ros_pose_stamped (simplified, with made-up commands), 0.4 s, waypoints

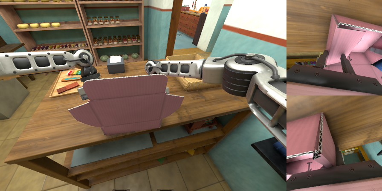R 427 -63 27, -53 -8 -85, 15 -99 0, 9. L 404 153 80, -37 -28 -89, 18 -96 23, 43. Base. Head 0 43. Camera 122 0 427, 73 0 -68, 0 -100 0
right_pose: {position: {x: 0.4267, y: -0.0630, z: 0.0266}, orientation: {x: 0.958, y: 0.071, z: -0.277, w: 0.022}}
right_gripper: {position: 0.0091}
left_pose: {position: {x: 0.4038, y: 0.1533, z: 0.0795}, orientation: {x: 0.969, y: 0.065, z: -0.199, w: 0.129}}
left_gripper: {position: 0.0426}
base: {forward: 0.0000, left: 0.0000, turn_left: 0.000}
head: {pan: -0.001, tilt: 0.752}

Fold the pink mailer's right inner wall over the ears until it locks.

right_pose: {position: {x: 0.4254, y: -0.0627, z: 0.0220}, orientation: {x: 0.956, y: 0.066, z: -0.286, w: 0.015}}
right_gripper: {position: 0.0044}
left_pose: {position: {x: 0.3944, y: 0.1571, z: 0.0492}, orientation: {x: 0.957, y: 0.056, z: -0.285, w: -0.006}}
left_gripper: {position: 0.0315}
base: {forward: -0.0006, left: 0.0000, turn_left: 0.000}
head: {pan: -0.003, tilt: 0.750}
